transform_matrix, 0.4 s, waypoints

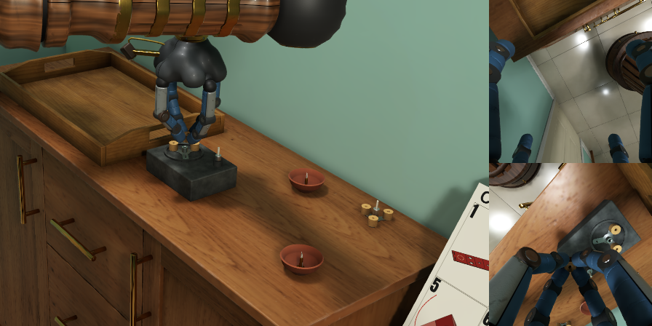R 666 1 130, 1 1 -100, 100 -5 1, 12, tips 0 -16 178, 16 0 179, 1 15 178, -16 -1 179. L 477 556 365, 5 -3 -100, 26 -96 4, 195, tips 0 110 179, 110 0 179, 0 -110 179, -110 0 179. Camera -202 -1023 758, 63 63 -45, 73 -68 7
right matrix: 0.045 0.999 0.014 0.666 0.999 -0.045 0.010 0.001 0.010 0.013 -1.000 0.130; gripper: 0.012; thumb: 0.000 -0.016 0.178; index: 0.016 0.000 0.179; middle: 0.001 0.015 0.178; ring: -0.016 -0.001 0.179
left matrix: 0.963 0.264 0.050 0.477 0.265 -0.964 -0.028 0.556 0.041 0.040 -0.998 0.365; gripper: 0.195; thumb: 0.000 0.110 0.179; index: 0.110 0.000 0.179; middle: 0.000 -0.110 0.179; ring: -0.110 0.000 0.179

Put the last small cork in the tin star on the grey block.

right matrix: -0.150 0.989 0.007 0.710 0.989 0.150 -0.001 0.036 -0.002 0.007 -1.000 0.130; gripper: 0.000; thumb: 0.000 -0.005 0.172; index: -0.002 0.000 0.168; middle: 0.000 -0.001 0.169; ring: 0.002 0.000 0.168
left matrix: 0.963 0.264 0.051 0.477 0.265 -0.964 -0.028 0.556 0.042 0.041 -0.998 0.365
